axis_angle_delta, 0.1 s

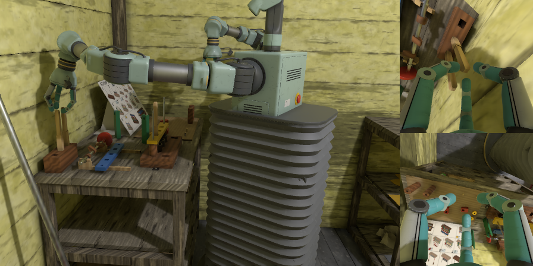R 428 -240 1061, 0 0 -100, -23 97 0, 42, tips 0 -29 146, 26 15 146, -25 15 147. L 646 470 985, 24 17 -96, -9 98 15, 28, tips 0 22 146, 19 -10 147, -19 -11 147. Base. Camera -449 1154 1253, 54 -80 -29, -82 -56 3

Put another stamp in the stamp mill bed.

right position: 0.0 0.0 0.0; thumb: 0.0 0.0 0.0; index: 0.0 0.0 0.0; middle: 0.0 0.0 0.0
left position: 0.0 0.0 -1.5; rotation: -0.52 0.08 -0.85 0.1; gripper: 2.6; thumb: 0.0 -0.2 0.0; index: -0.2 0.1 0.0; middle: 0.2 0.1 0.0
base: 0.0 0.0 0.0
